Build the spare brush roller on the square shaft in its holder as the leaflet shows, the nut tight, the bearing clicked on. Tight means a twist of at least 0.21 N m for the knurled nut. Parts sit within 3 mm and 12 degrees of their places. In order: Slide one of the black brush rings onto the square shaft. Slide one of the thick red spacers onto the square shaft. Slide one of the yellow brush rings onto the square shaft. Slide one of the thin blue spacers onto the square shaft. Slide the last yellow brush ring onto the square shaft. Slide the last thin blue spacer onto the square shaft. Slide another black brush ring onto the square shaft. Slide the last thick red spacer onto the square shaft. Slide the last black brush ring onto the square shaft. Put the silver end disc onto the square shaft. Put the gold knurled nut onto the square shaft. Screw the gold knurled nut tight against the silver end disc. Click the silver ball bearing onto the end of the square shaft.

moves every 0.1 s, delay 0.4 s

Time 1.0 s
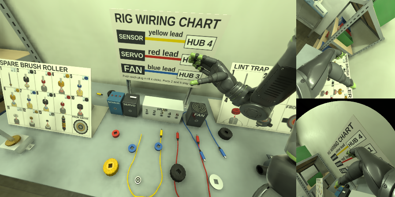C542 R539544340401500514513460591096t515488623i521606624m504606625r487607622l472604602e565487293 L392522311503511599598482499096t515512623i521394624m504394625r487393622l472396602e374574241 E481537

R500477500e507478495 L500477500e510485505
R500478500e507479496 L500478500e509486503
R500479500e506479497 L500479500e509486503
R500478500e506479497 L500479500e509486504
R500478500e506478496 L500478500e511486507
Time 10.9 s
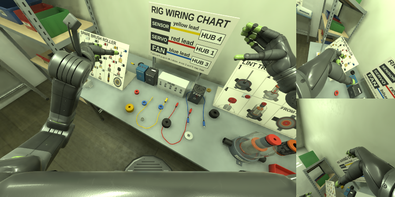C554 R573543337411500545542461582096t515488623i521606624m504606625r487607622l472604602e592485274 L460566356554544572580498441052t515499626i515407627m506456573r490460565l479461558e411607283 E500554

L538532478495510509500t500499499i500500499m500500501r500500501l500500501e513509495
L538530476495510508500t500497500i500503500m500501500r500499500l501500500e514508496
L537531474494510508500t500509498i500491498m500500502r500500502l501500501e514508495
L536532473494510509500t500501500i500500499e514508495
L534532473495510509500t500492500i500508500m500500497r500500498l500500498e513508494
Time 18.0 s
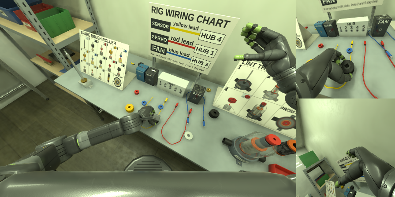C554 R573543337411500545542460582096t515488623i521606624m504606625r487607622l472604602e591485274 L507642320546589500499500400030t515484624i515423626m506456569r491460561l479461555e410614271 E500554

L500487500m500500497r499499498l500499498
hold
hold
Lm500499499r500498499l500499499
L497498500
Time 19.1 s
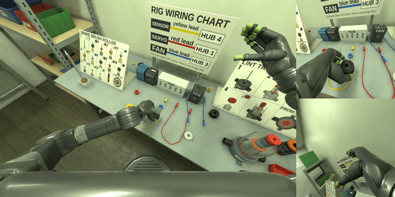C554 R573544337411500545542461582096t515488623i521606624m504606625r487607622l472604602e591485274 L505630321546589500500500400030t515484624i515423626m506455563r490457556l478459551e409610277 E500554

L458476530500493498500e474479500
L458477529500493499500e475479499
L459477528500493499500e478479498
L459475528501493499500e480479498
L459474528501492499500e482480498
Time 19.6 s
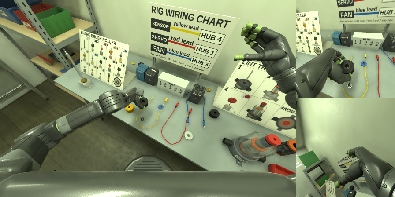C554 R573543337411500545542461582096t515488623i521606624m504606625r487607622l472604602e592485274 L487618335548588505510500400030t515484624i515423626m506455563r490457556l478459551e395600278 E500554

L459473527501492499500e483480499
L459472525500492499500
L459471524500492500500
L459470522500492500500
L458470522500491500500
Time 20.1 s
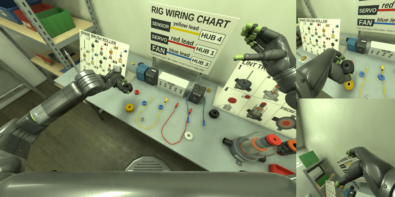C554 R573543337411500545542461582096t515488623i521606624m504606625r487607622l472604602e592485274 L466606350549586512523500403030t515484624i515423626m506455563r490457556l478459551e385589277 E500554

L458472521500491500500
L456473521500491501500
L455475521500491501500
L455477521500491501500
L454479522500491501500
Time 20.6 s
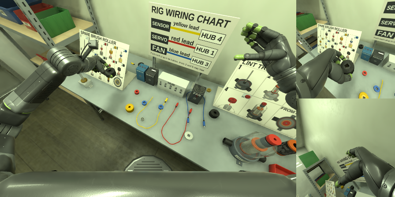C554 R573543337411500545542461582096t515488623i521606624m504606625r487607622l472604602e592485274 L443590363547586519538500408030t515484624i515423626m506455563r490457556l478459551e380580277 E500554

L454481522500491501500
L454483523500491502500
L453484523500491502500e501486509
L454485523499491502500e502485510
L453486523499491502500
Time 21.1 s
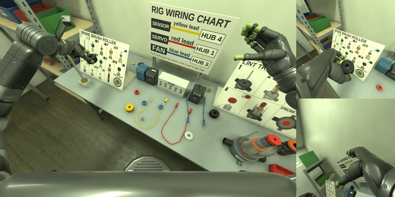C554 R573543337411500545542461582096t515488623i521606624m504606625r487607622l472604602e592485274 L422580374543587525551500414030t515484624i515423626m506455563r490457556l478459551e378573279 E500554

L456490522499492502500
L458492521500492501500
L467497517500494501500
L476501512500495501500
L488502505
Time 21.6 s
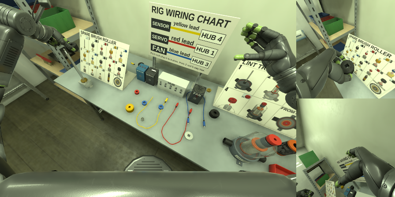C554 R573543336411500545542461582096t515488623i521606624m504606625r487607622l472604602e592485274 L397573386536588529563500423030t515484624i515423626m506455563r490457556l478459551e380566284 E500554

L496500501
hold
hold
hold
hold
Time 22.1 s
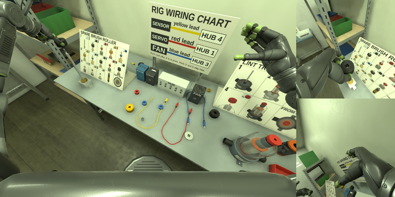C554 R573543336411500545542461582096t515488623i521606624m504606625r487607622l472604602e592485273 L384573393533589531569499428030t515484624i515423626m506455563r490457556l478459551e382564288 E500554

L502498498
hold
hold
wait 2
L501504499
L501510499
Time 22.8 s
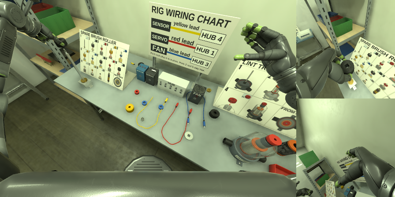C554 R573543336411500545542461582096t515488623i521606624m504606625r487607622l472604602e592485274 L384573393533589532569500428030t515484624i515423626m506455563r490457556l478459551e382564288 E500554

L500515498500501500500
L500516498
L500518498
L501518499
L501514499
L501514499
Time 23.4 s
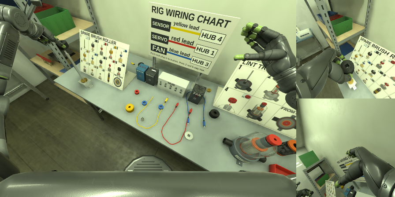C554 R573543336411500545542461582096t515488623i521606624m504606625r487607622l472604602e592485274 L384578393533589531569500428030t515484624i515423626m506455563r490457556l478459551e382567286 E500554

L500522499
L500535499
L501544499e499515491
L501546499
L501547499
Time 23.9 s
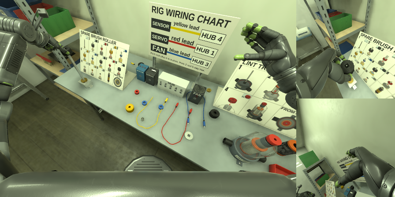C554 R573543336411500545542461582096t515488623i521606624m504606625r487607622l472604602e592485274 L384586393533589531569500427030t515484624i515423626m506455563r490457556l478459551e382571284 E500554

L501547499
L501547499
L501546500
L501547500
L501544500
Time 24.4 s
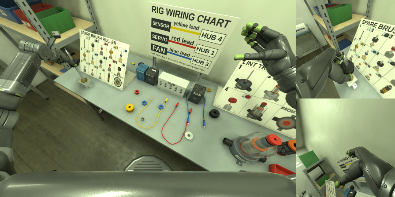C554 R573543337411500545542460582096t515488623i521606624m504606625r487607622l472604602e592485274 L384610393534589531569500427031t514485624i515423625m506455563r490457556l478459551e383580281 E500554

L502531500
L502517500
Lt503487499
hold
L501500500
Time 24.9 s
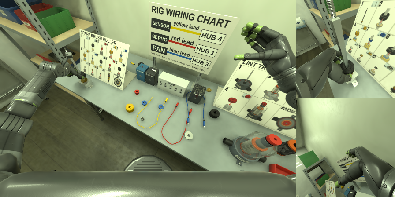C554 R573543337411500545542460582096t515488623i521606624m504606625r487607622l472604602e592485274 L384633393534589531569499427031t513485624i515423625m506455563r490457556l478459551e387587281 E500554

hold
Lt502490499i501509499
Lt500497500i500503500
L501499500t500501500i500499500
L501499499t500501500i500499500
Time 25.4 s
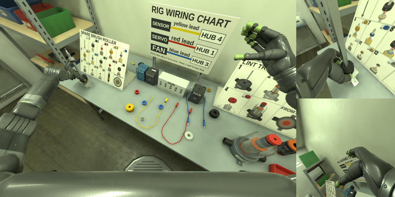C554 R573543337411500545542460582096t515488623i521606624m504606625r487607622l472604602e592485274 L384636393533589531569500427032t514485624i515423625m506455563r490457556l478459551e388588281 E500554

L499499498t500502500i500498500
L492496492t500502500i500498500
L485492486t500506500i500494500m500500502r500501501l500501501
L480486480t500510500i500489500m500501506r500503503e481490482
L481482478t501501500i500498500r500502506l500501504
L492478478501501500500t501504500i500496500m500500506r500501504l501501504
L507478478m500500506r500500503l501501506
L526482477501502499500m500500505r500500502
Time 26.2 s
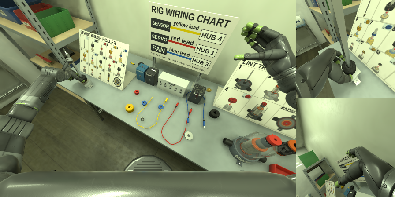C554 R573543336411500545542461582096t515488623i521606624m504606625r487607622l472604602e592485273 L380635389533589531569500427039t514490624i515417626m506455564r490458556l478459551e383586275 E500554

L541490477501503498500t499500500i500499500r500500502l500501504
L550496476501504498500t500499500i500501500r500500502l500500502
L550497478502503498500t500498500i500502500m500500501r500500503
L550498478501503498500t500496500i500503500
L551500479501504498500t501487500i501511500m500500498r500499500l501500498e500505493
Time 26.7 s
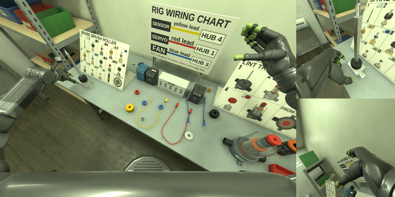C554 R573543337411500545542460582096t515488623i521606624m504606625r487607622l472604602e592485274 L383626378534588532567500426046t515495624i515412626m506456573r490460562l479461558e375583264 E500554

L551500481501505498500t500499500i500501500m500500501r500500501l501500500
L552501482500505499500t501490499i501511499m500500498r500500499l500500499
L553501485500505499500t500503500i500497500m500500501r500500501l500500501
L553502488500506499500t500501500i500499500l500500501
L554503493500506499500
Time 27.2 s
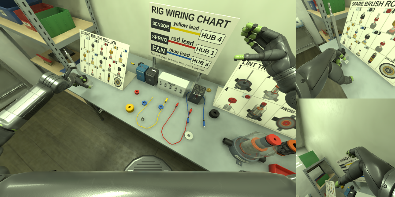C554 R573543337411500545542460582096t515488623i521606624m504606625r487607622l472604602e592485274 L408625367539586532563501422035t515488625i515418626m506456573r490459565l479461558e374586259 E500554

L554502498500506500500t500499500i500501500e522519519
L555503504500507500500e526518523
L553504508500508500500e529516525
L553506511500508500500e532516526
L552508513500508501500e534513527
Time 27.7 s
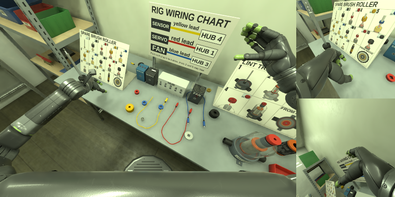C554 R573543337411500545542460582096t515488623i521606624m504606625r487607622l472604602e592485274 L438626361543586528555500416036t515488624i515418626m506456574r490459566l479461559e383596264 E500554

R500499499 L550512515500509501500
L547516516500509501500
L538522514499508501500
L529526510500507501500
L516526506500506501500
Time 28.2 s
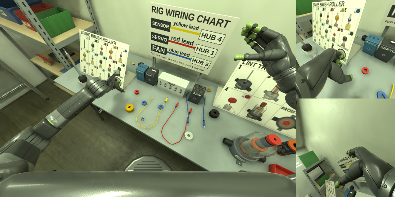C554 R573543337411500545542461582096t515488623i521606624m504606625r487607622l472604602e592485274 L463630366545586522544500410034t515487624i515419626m506456574r490459566l479461560e399603277 E500554

L507522502500505501500
L501512500
hold
hold
hold
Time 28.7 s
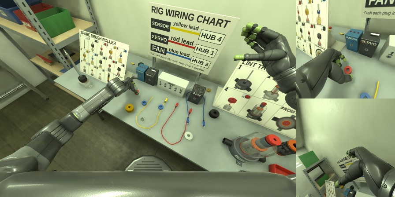C554 R573544336411500545542461582096t515488623i521606624m504606625r487607622l472604602e591485274 L478642372546587515531500405034t515487624i515419626m506456574r490459566l479461560e410606282 E500554

hold
hold
L498499499
hold
L498499499
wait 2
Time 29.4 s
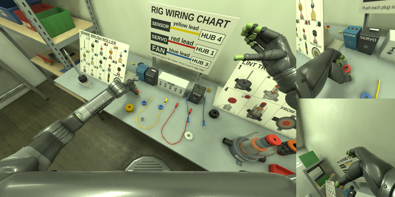C554 R573543336411500545542461582096t515488623i521606624m504606625r487607622l472604602e592485274 L478644372546588514530500405034t515487624i515419626m506456574r490459566l479461560e410607282 E500554

L499504500
L498510500
L498512499
L498509499500500499500
hold
L499501499
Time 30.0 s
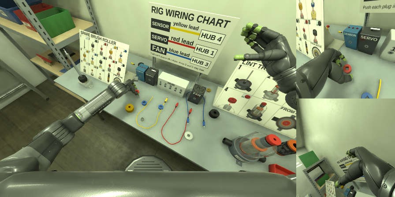C554 R573543336411500545542461582096t515488623i521606624m504606625r487607622l472604602e592485274 L478646372546588514530500405034t515487624i515419626m506456574r490459566l479461560e410607282 E500554

hold
Lt500495500i500505500
hold
Li500505500
Lt500496500i500505500
Lt500496500i500506500
